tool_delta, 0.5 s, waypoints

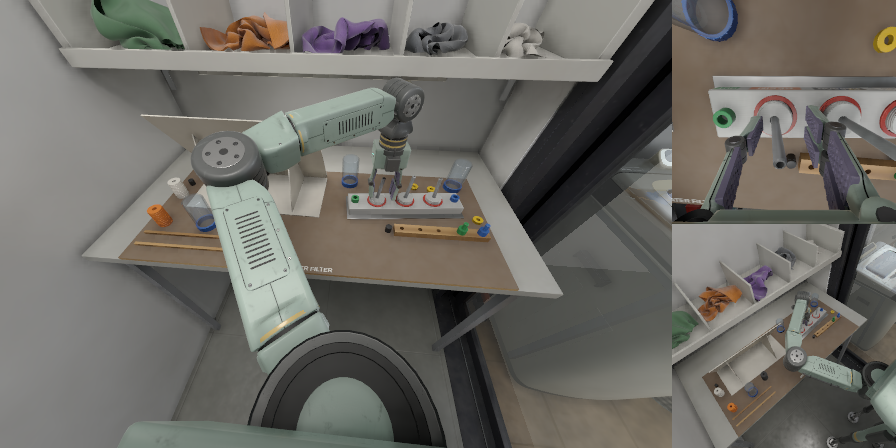R 135 427 500, 0 100 0, 100 0 1, 49. Base. Head 5 49. Camera 1304, 0 75 66, 100 0 0

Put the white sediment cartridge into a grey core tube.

R500487462499500500491 B500500500
